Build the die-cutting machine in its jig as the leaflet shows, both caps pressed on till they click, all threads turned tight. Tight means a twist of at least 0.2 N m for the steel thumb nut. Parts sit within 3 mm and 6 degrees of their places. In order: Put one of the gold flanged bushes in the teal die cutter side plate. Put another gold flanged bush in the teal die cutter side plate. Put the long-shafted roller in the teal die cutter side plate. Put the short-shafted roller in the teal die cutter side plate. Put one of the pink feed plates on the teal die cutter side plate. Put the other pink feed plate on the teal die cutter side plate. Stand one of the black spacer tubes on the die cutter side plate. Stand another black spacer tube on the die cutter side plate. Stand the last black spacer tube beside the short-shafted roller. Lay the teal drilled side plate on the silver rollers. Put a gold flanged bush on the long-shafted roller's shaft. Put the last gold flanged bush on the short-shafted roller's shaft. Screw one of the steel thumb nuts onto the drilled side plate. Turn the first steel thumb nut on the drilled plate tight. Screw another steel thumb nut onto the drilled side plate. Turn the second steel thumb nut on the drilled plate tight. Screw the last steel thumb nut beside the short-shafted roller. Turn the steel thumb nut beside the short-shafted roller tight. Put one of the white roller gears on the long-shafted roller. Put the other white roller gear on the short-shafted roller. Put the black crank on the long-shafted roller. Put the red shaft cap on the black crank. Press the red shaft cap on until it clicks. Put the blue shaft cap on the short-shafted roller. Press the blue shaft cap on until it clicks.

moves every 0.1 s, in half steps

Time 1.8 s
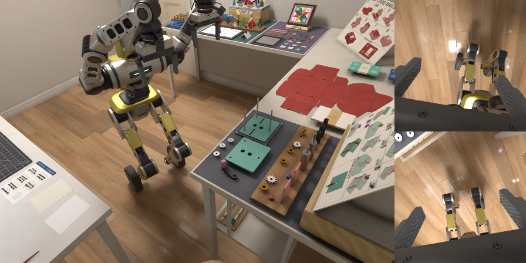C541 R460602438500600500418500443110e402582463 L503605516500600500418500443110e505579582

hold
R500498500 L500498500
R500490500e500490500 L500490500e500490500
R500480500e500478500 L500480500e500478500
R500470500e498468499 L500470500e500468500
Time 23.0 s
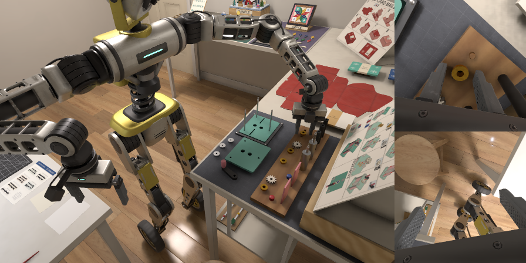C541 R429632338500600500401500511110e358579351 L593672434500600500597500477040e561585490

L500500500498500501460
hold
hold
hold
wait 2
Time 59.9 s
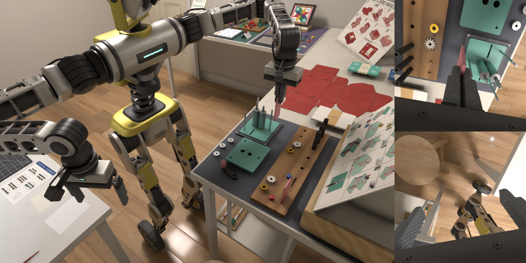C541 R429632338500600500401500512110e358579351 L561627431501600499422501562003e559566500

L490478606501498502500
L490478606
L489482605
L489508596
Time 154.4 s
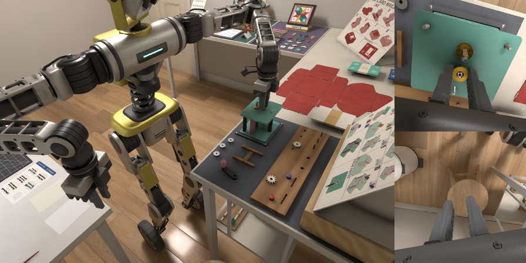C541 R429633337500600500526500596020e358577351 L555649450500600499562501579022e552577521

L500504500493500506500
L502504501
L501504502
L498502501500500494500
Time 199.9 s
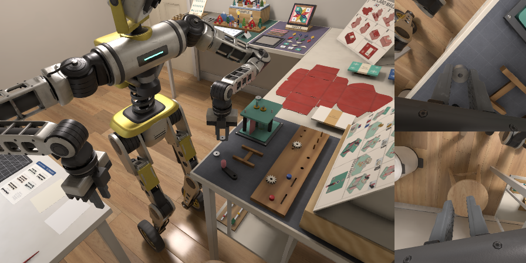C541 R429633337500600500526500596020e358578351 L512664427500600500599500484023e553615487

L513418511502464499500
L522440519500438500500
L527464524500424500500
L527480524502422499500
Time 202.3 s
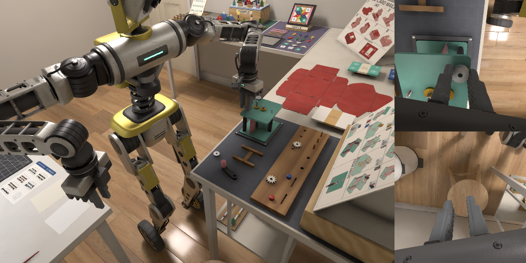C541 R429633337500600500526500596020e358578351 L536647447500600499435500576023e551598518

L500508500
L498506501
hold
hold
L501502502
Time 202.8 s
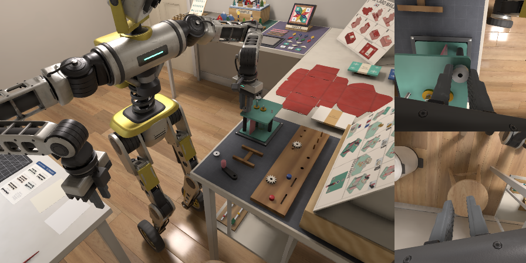C541 R429633337500600500526500596020e358578351 L536648447500600499435500576023e551598518

L501504502
L500506500
L500508500
L500508500
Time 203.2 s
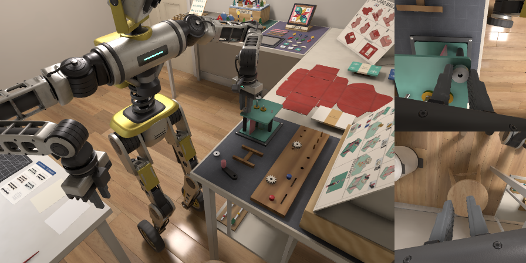C541 R429633337500600500526500596020e358578351 L536649447500600499435500576023e551598519

hold
hold
hold
L500502500500542500500
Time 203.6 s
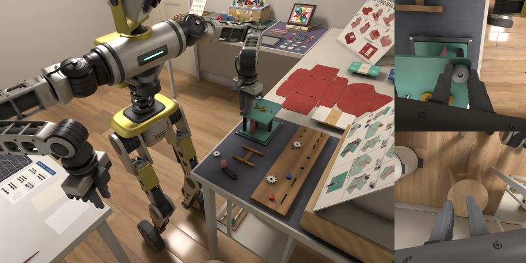C541 R429633337500600500526500596020e358578351 L536650448499600499437500578023e551598519

L500502500500586500500
L500502500499604498500
L500502500499606498500
L500502500500606500500
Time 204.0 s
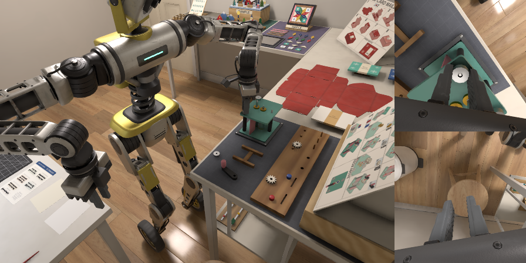C541 R429633337500600500526500596020e358578351 L536650448500600500508500600023e551598518

L500502500500604500500
L500502500500604500500e504488501
L500502500500606500500
L500502500500606500500
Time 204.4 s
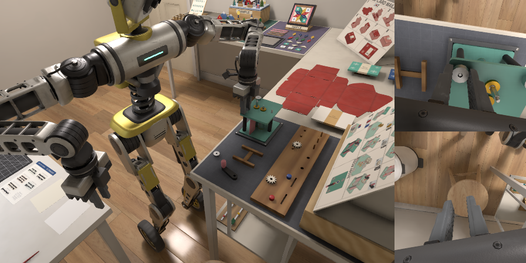C541 R429633337500600500526500596020e358578351 L536650448500600500576500565023e552596518

L500502500498606501500
L500502500498606501500
L500502500499606498500
L500502500500606500500
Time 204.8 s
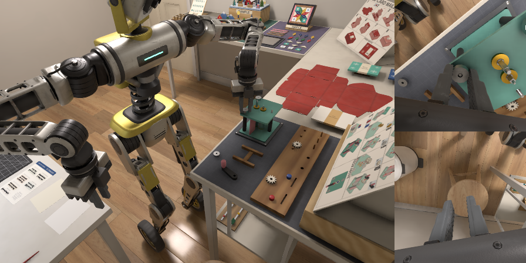C541 R429633337500600500526500596020e358578351 L536650448500600500600500503023e552596518

L500502500500606500500
L500502500498604501500
L500502500500604500500
L500502500500604500500
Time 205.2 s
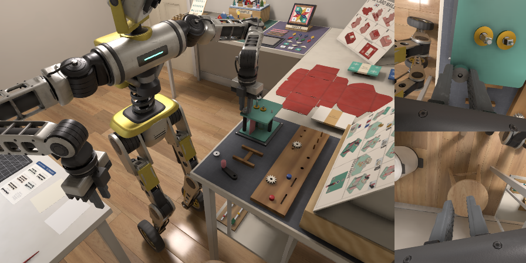C541 R429633337500600500526500596020e358578351 L536650448500600500573500432023e552595518

L500502500500606500500
L500502500500606500500
L500502500498604501500
L500502500498604501500
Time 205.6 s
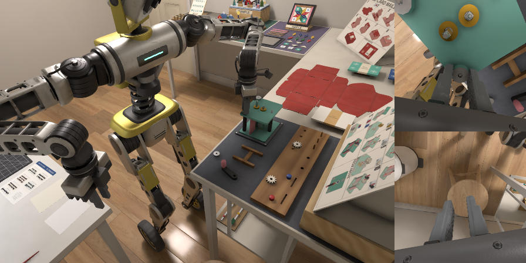C541 R429633337500600500526500596020e358578351 L536650448499600500495500400023e552595518

L500502500499604498500
L500502500499604498500
L500502500500604500500
L500502500500604500500e502492499
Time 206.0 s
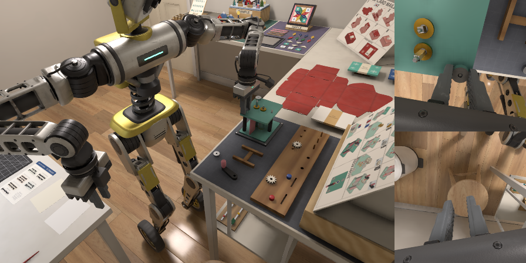C541 R429633337500600500526500596020e358578351 L536650448500600500433500426023e552594518

L500502500500606500500
L500502500500606500500
L500502500500598500500
L500502500500560500500
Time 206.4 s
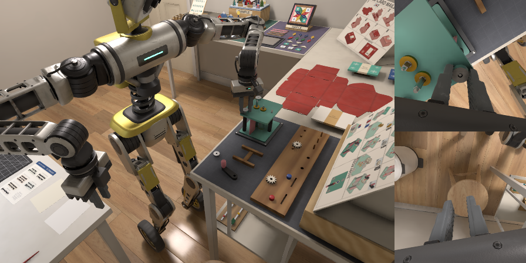C541 R429633337500600500526500596020e358578351 L536650448500600500400500498023e552593518

L500502500500522500500
hold
hold
L500502500500496500510
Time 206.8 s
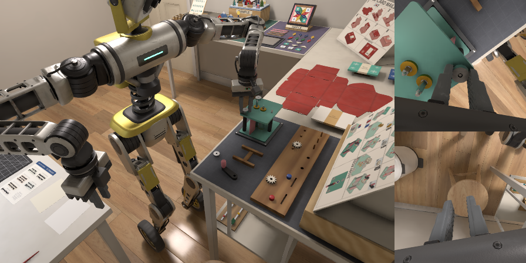C541 R429633337500600500526500596020e358578351 L536650448500600500400500502023e552593518

L500502500500488500509
L500502500500452500500
L500500500500416500500
L500498500500396500500
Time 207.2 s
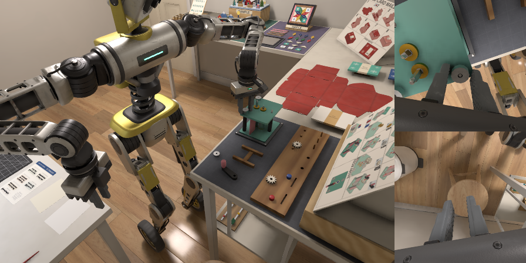C541 R429633337500600500526500596020e358578351 L536650448500600500408500460032e552594518

L500498500500390500500
L500500500500390500500
L500500500500390500500
L500500500500388500500e501498502
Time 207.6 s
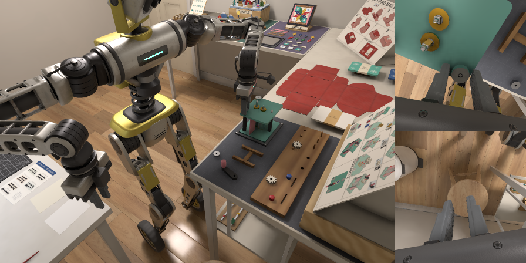C541 R429633337500600500526500596020e358578351 L536650448500600500467500406032e552594518

L500500500500388500500
L500500500500390500500
L500500500500390500500
L500500500500390500500
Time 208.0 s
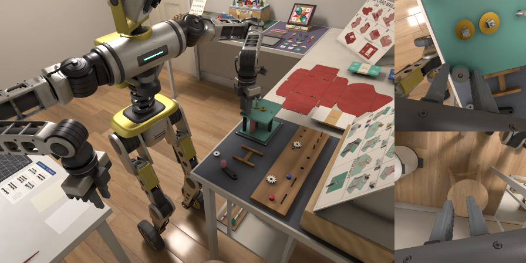C541 R429633337500600500526500596020e358578351 L536650448500600500538500407032e552595518

L500500500500390500500
L499500498498388501500
L500500500500388500500
L500500500500390500500
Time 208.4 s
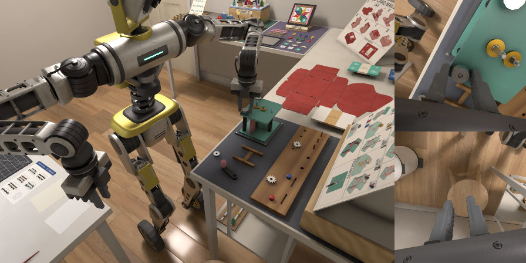C541 R429633337500600500526500596020e358578351 L536650448500600500597500475032e552596518

L500500500500390500500e501498502
L500500500501390502500
L500500500501390502500
L500502500500390500500
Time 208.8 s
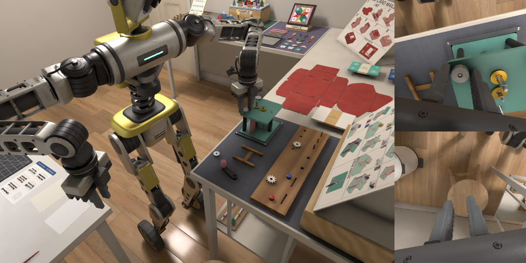C541 R429633337500600500526500596020e358578351 L536650448499600500589501545032e551596518

L500500500500388500500
L500500500500388500500
L500500500500390500500
L500500500500390500500
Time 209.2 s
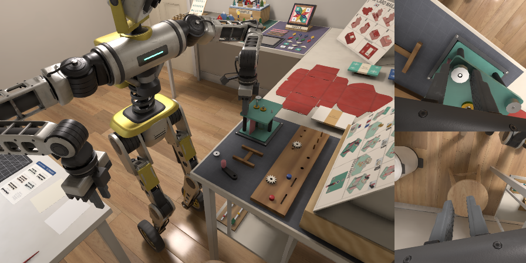C541 R429633337500600500526500596020e358578351 L536650448500600499518501598032e551597519

L500500500501390502500
L500500500501390502500
L500500500500388500500e500500500
L500500500502388499500
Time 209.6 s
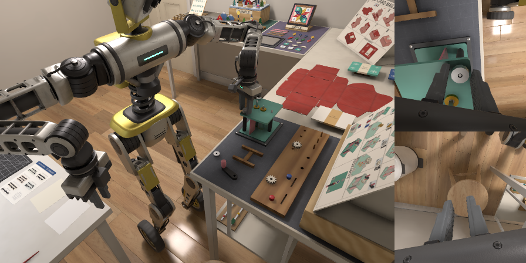C541 R429633337500600500526500596020e358578351 L536650448500600499448500585032e551598519

L500500500502398499500
L500500500500436500500
L500500500498476501500
hold
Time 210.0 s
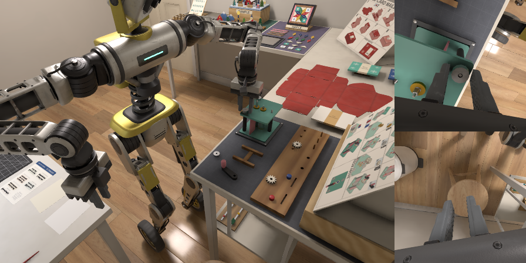C541 R429633337500600500526500596020e358578351 L536650448500600499414500550032e551599519

hold
L500500500502546499469
L500500500502592499500
L500500500500610500500
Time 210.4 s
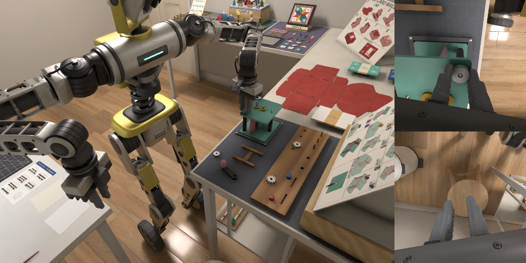C541 R429633337500600500526500596020e358578351 L536650448500600500443500582023e551599518

L500500500498610501500
L500500500500610500500
L500500500500612500500
L500500500500612500500
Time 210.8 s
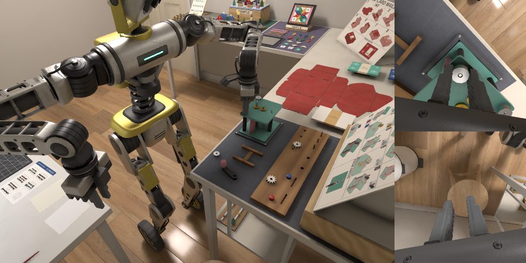C541 R429633337500600500526500596020e358578351 L536650448500600500522500598023e551598518

L500500500500610500500
L500500500498610501500
L500500500498612499500e501490502
L500500500499612498500
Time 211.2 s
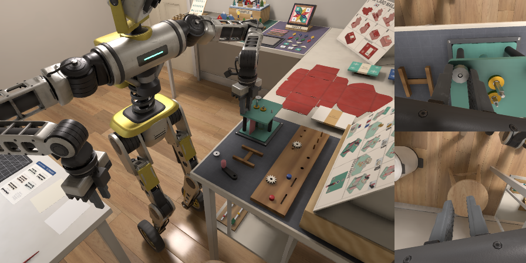C541 R429633337500600500526500596020e358578351 L536650448500600500586500550023e551597518

L500500500500610500500
L500500500500610500500
L500500500500612500500
L500500500500612500500
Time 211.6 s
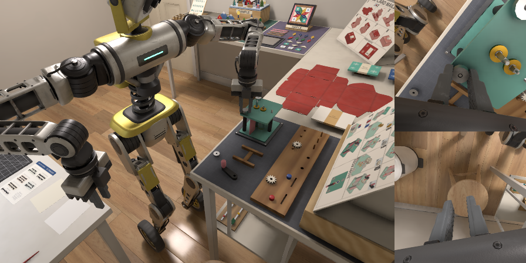C541 R429633337500600500526500596020e358578351 L536650448500600500596500471023e552596518

L500500500500610500500
L500500500500610500500
L500500500498610501500
L500500500498612501500e502486501
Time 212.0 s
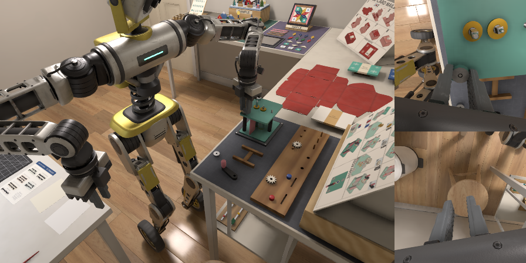C541 R429633337500600500526500596020e358578351 L536650448499600500553500415023e552595518

L500500500499612498500
L500500500499610498500
L500500500500610500500
L500500500500612500500
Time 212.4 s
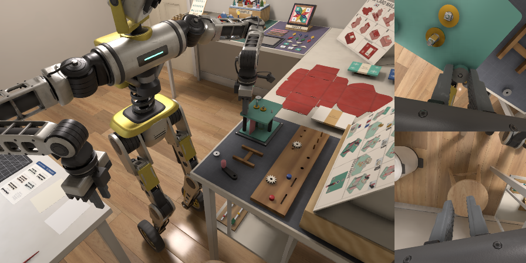C541 R429633337500600500526500596020e358578351 L536650448500600500473500404023e552594518

L500500500498612501500
L500500500498610501500
L500500500500610500500
L500500500500612500500
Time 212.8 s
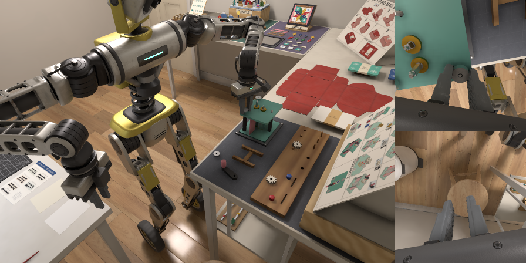C541 R429633337500600500526500596020e358578351 L536650448500600500411500454023e552593518

L500500500498604501500
L500500500500564500500
L500500500500524500500
hold
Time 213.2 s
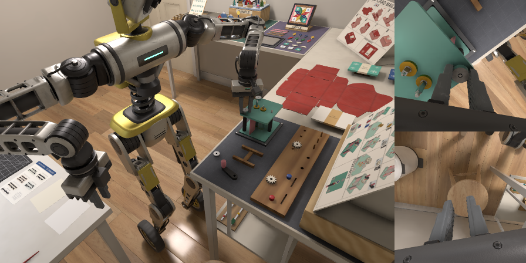C541 R429633337500600500526500596020e358578351 L536650448499600500400499503023e552593518

hold
L500500500500498500510
L500500500500488500509
L500500500500452500500
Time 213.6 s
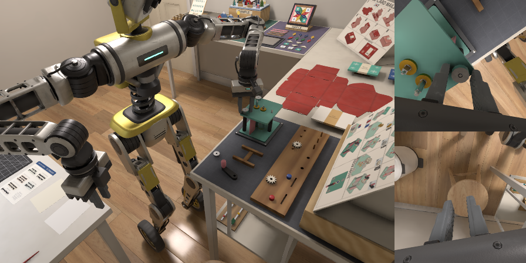C541 R429633337500600500526500596020e358578351 L536650448499600500400499495032e552593518

L500500500500416500500
L500500500500396500500
L500500500500390500500
L500500500500390500500
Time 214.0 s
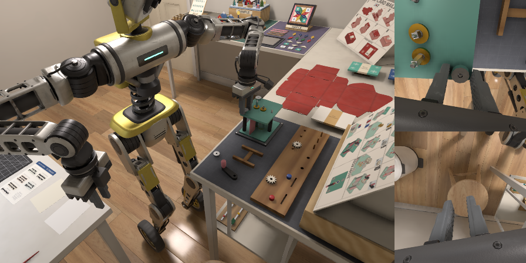C541 R429633337500600500526500596020e358578351 L536650448500600500432500427032e552594518

L500500500500390500500e501496502
L500500500500390500500
L500500500500388500500
L500500500501388502500
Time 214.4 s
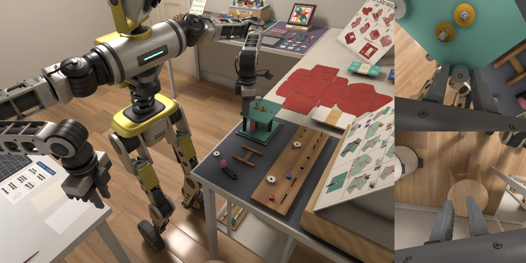C541 R429633337500600500526500596020e358578351 L536650448500600500508500400032e552594518

L500500500501390502500
L500500500500390500500
L500500500500390500500
L500500500500390500500
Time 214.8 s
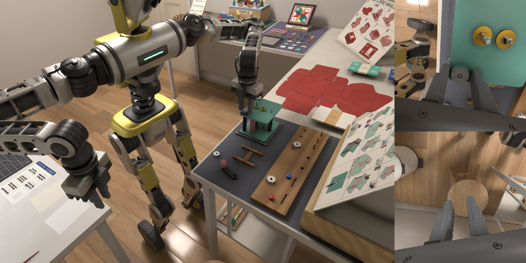C541 R429633337500600500526500596020e358578351 L536650448500600500578500438032e552595518

L500500500500388500500
L500500500500388500500
L499500498500390500500
L498500501500390500500
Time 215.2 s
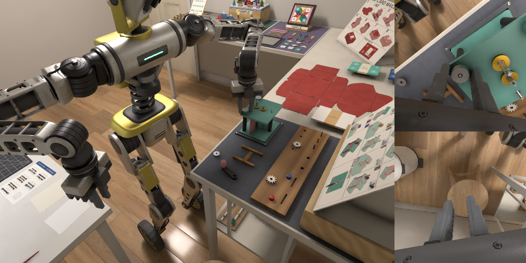C541 R429633337500600500526500596020e358578351 L536650447500600500599500515032e551596518

L500500500500390500500e501500502
L500500500501390502500
L500500500501388502500
L500500500500388500500
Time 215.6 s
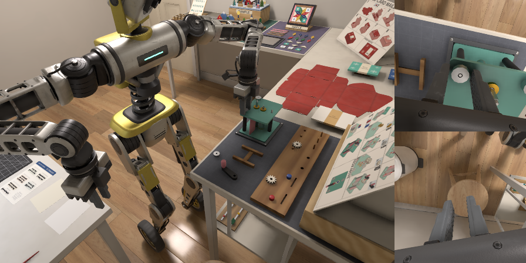C541 R429633337500600500526500596020e358578351 L536650448499600500555501583032e551597518

L500500500500390500500
L500500500500390500500
L500500500500390500500
L500500500500390500500e500500500
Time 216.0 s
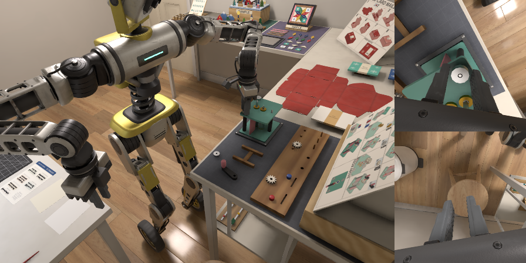C541 R429633337500600500526500596020e358578351 L536650448500600499477501597032e551598519

L500500500501388502500
L500500500501388502500
L500500500500398500500
L500500500502436499500
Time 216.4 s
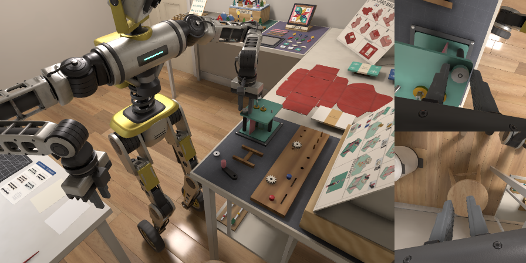C541 R429633337500600500526500596020e358578351 L536650448500600499416500555032e551599519

L500500500500476500500
hold
L500500500500500500500
hold
L500500500500508500469
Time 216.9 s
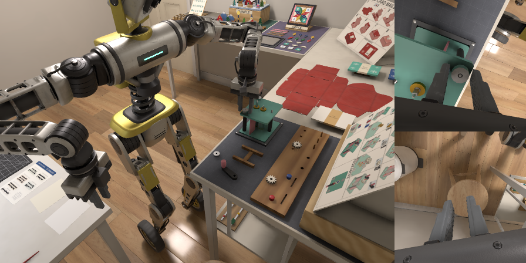C541 R429633337500600500526500596020e358578351 L536650447500600499414500550032e551599518

L500500500500546500500
L500500500500588500500
L500500500500606500500
L500500500500610500500
